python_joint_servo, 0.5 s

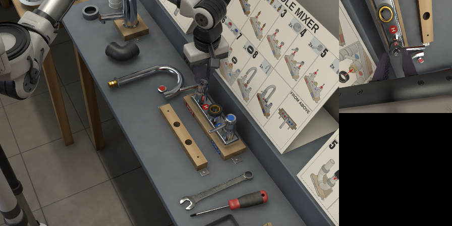R joints -41 109 91 104 71 85 -149, 715 -107 137, -1 0 -100, -100 6 1, 25. Torso joints 607. Base. Camera 214 -896 1108, 29 57 -77, 90 -45 0
arm.servo_j([-0.712, 1.902, 1.587, 1.820, 1.247, 1.481, -2.602])
arm.gripper.move(0.025)
torso.move(0.607)
base.move(0.000, 0.000, 0.000)

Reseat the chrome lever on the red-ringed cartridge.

arm.servo_j([-0.712, 1.859, 1.477, 1.797, 1.265, 1.600, -1.721])
arm.gripper.move(0.044)
